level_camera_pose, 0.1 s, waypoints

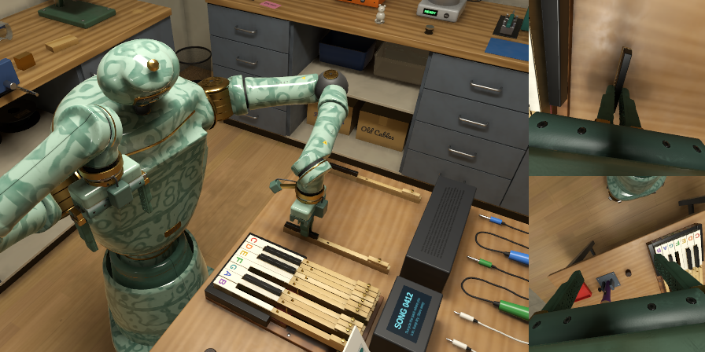R -265 601 552, 0 100 0, 64 0 77, 110. L 104 870 777, 0 100 0, 49 0 87, 9. Base. Camera 1707, 0 66 75, 100 1 0
R434650388500600500564500577110 L526718444500600500549500587009 B500500500

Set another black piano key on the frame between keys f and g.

L526712444501600500549500587000
